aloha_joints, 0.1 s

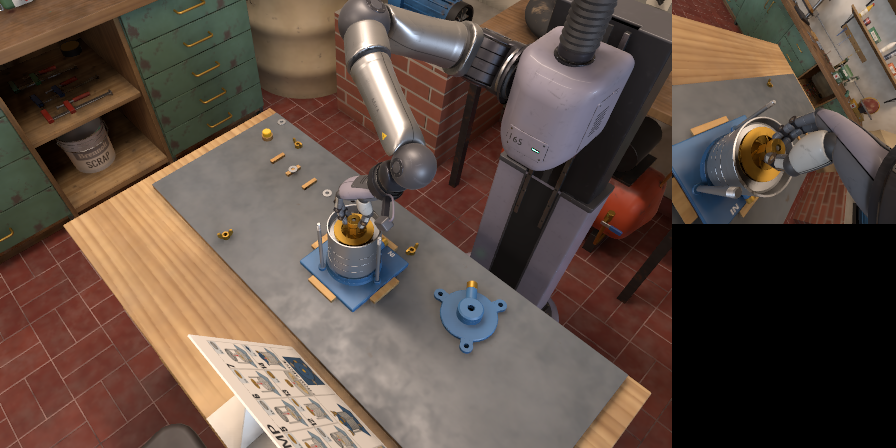R joints 121 30 61 107 -90 -102 142, 473 -122 1025, 1 0 -100, 26 -96 0, 17, tips 14 24 105, 20 53 105, 5 54 105, -8 37 47. Torso joints 785. Base. Camera 883 305 1755, -41 -47 -78, -73 68 -3
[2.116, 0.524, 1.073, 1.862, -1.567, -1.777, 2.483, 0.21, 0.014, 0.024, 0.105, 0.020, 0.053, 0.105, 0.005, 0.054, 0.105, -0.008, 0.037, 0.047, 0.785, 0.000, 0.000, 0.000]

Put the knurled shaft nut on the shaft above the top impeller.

[2.171, 0.560, 1.027, 1.950, -1.632, -1.676, 2.351, 0.21, 0.014, 0.023, 0.105, 0.020, 0.054, 0.105, 0.005, 0.055, 0.105, -0.008, 0.037, 0.047, 0.785, 0.000, 0.000, 0.000]
